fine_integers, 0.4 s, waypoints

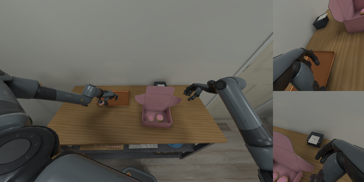R 620 -182 244, -23 42 -88, 96 26 -13, 40, tips 17 19 124, 26 75 125, 6 75 124, -15 75 121. L 514 363 104, 0 1 -100, -91 43 0, 36, tips 17 -10 114, 27 -82 115, 6 -43 75, -13 -40 67. Base. Head 18 45. Camera 128 24 698, 67 21 -71, 30 -95 0
62011,-18217,24395,-16577,-20954,-2594,3991,1706,1868,12382,2610,7512,12470,560,7506,12438,-1511,7519,12122,51357,36305,10392,-16827,26495,118,3643,1724,-1002,11360,2708,-8247,11506,560,-4342,7453,-1312,-4035,6666,0,0,0,3058,7855

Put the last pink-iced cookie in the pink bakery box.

62024,-18207,24382,-16577,-20955,-2586,4016,1711,1839,12385,2605,7559,12487,560,7478,12415,-1545,7500,12121,53749,49649,6757,-16583,26687,98,3652,1714,-996,11359,2689,-8290,11500,560,-4394,7392,-1315,-4018,6652,0,1,-3,3055,7855
